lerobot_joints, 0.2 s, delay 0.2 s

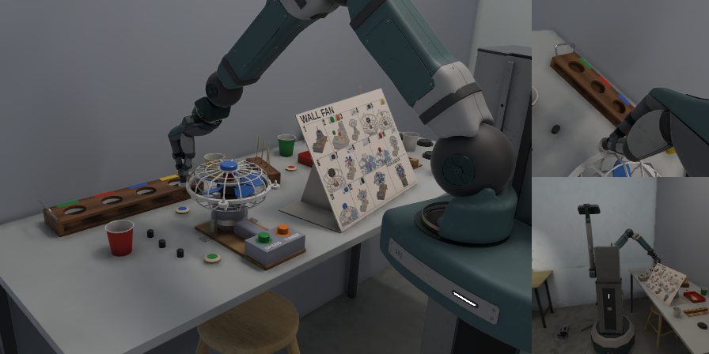R joints 69 36 99 8 6, 305 -574 146, 6 1 -100, 29 -96 1, 0, tips 14 41 124, 17 50 125, 6 44 68. Torso joints 638. Base. Camera 672 505 580, -44 -82 -37, -88 47 2
{"j1.pos": 68.5, "j2.pos": 36.2, "j3.pos": 98.6, "j4.pos": 7.5, "j5.pos": 5.7, "grip.pos": 0, "thumb_x.pos": 14.2, "thumb_y.pos": 40.6, "thumb_z.pos": 123.7, "index_x.pos": 16.8, "index_y.pos": 50.1, "index_z.pos": 125.2, "middle_x.pos": 6.1, "middle_y.pos": 43.7, "middle_z.pos": 68.3, "t1.pos": 638.4, "forward.pos": 0.0, "left.pos": 0.0, "turn_left.pos": 0.0}

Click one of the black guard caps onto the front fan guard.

{"j1.pos": 68.6, "j2.pos": 34.4, "j3.pos": 98.6, "j4.pos": 9.7, "j5.pos": 5.6, "grip.pos": 23, "thumb_x.pos": 15.3, "thumb_y.pos": 21.8, "thumb_z.pos": 124.3, "index_x.pos": 14.6, "index_y.pos": 76.1, "index_z.pos": 124.2, "middle_x.pos": 6.1, "middle_y.pos": 43.7, "middle_z.pos": 74.3, "t1.pos": 638.1, "forward.pos": 0.1, "left.pos": 0.0, "turn_left.pos": 0.0}
